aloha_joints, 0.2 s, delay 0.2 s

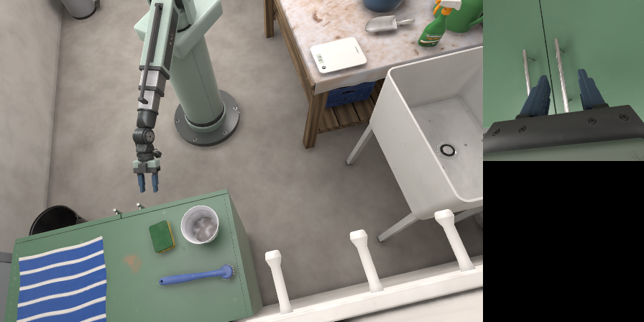R joints 67 73 60 60 20 -20 -23, 379 -698 248, 43 -70 -58, 85 52 0, 45. Camera 1011 -761 1346, -30 30 -90, 84 54 -10
[1.163, 1.281, 0.060, 0.060, 0.350, -0.350, -0.409, 0.48]

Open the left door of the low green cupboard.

[1.162, 1.270, 0.085, 0.085, 0.347, -0.332, -0.409, 0.40]
